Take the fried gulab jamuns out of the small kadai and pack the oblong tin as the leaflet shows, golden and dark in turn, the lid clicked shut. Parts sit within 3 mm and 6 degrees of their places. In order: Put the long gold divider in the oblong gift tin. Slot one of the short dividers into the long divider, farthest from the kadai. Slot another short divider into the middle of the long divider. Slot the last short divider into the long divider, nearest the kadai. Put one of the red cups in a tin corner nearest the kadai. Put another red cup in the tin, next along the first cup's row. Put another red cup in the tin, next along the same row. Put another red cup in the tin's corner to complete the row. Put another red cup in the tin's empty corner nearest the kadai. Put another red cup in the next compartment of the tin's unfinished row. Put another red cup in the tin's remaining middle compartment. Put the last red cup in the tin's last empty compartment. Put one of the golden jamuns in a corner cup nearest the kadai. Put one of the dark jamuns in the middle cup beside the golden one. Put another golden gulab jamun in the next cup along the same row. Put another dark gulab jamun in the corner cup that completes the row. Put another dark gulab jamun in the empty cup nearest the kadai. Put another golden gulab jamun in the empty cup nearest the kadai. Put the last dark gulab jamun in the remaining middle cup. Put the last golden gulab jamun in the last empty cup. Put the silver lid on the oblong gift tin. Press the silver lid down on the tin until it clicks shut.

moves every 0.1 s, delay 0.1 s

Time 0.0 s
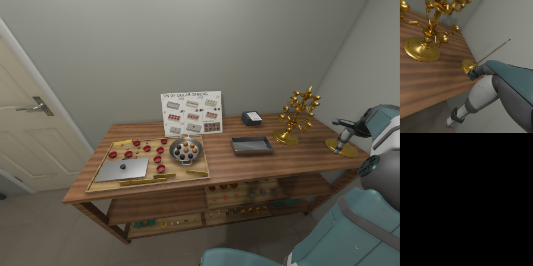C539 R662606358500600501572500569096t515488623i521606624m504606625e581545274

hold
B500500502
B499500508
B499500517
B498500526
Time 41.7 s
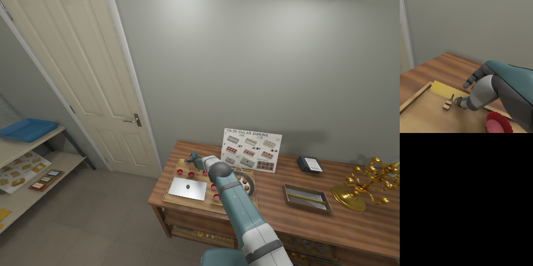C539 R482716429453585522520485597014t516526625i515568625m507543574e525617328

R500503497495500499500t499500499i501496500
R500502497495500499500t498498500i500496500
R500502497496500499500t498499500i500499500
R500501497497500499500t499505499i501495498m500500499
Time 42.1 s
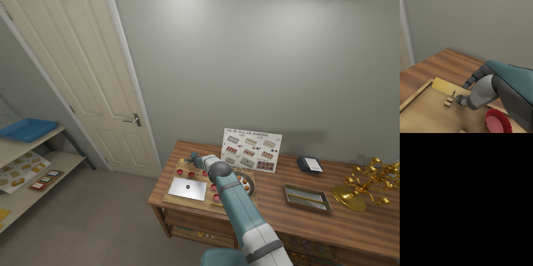C539 R482716427454587517520491598008t517530624i515563625m507543574e525616328

Rt499507499i501494498m500500498
Ri501494498m500500497
Rm500500497
Rt500501500i500498500m500500497
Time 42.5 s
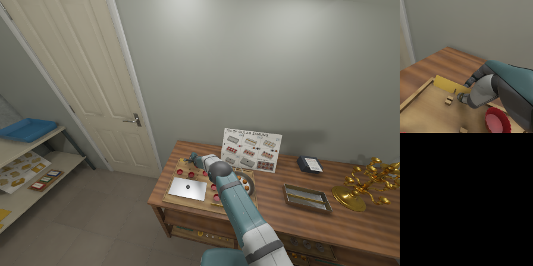C539 R482717426454588515520493598000t516536623i516559624m507543572e525616328

R500500500
R500499500i500498500m500500498
R500497499t500501500i500497500
R500497499t500502500m500501498
R499497498
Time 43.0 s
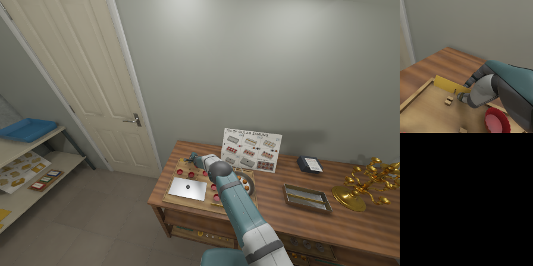C539 R482716426454588515520493598000t516537623i516558624m507543569e525615328

Rt500503499i501497499
Rt500504499i501496499m500500499
Rt499501500i500498500m500500498
R500499500
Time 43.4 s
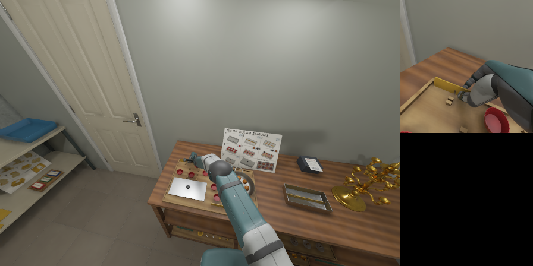C539 R482715426454588515519493598000t516539623i517556624m507544568e525614327

hold
Rt500502500i500497499
hold
R500493499
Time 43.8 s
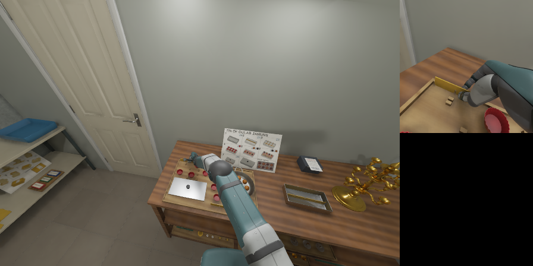C539 R482715426454588515519493598000t515539623i516556625m507544566e525614327

R500484498
R500477498t500502499
R500476497
R499483498
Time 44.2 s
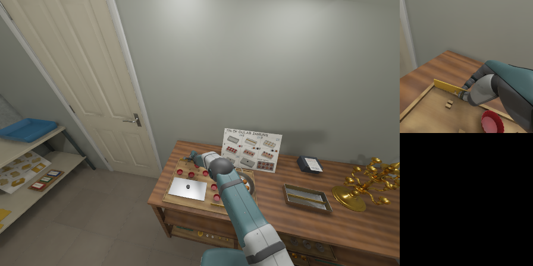C539 R482710426454587516519493598000t515540623i516555624m507544566e525609327

hold
hold
hold
R504492498
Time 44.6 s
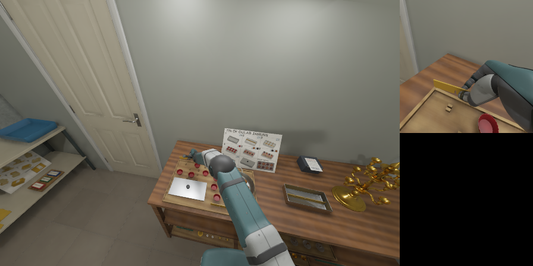C539 R481705425454588515519493598000t515540623i516555624m507544566e525604326

R510483495500501500500
R517474492500502500500
R524471489500503500500
R534477484500505500500i500497499m500500499
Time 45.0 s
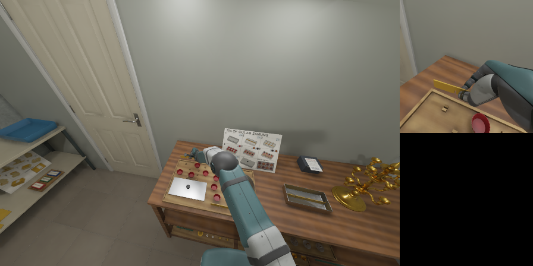C539 R485699423454587516521493598000t515540623i516555624m507544566e527597325

R544487479499506501500t501504499i501496499
R550494477499507501500t501505498i501495498m500501498
R551498476499508500500t501507498i501494498
R551500476500508500500t501508498i501493498
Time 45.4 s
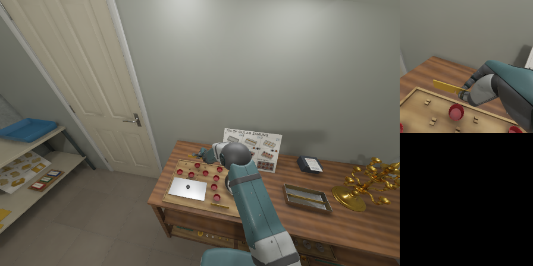C539 R503692415455587520529493595000t516540623i517554624m507544565e534583321

R551501476500508500500t501509497i501492497m500500499
R552501476499509500500
R552501476499509501500t501509497i502491497
R552500476500510501500
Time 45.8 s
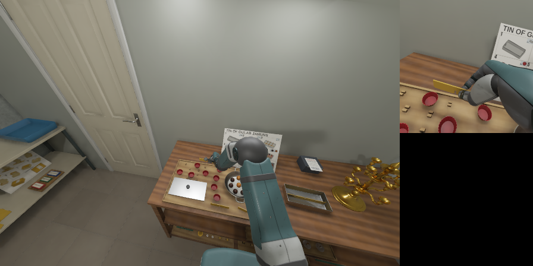C539 R524692405457587525541494591000t516541623i516554624m507545563e544575319

R552500476500510500500
R552500476500510500500
R553501476500511500500i501490496
R552501476500511501500
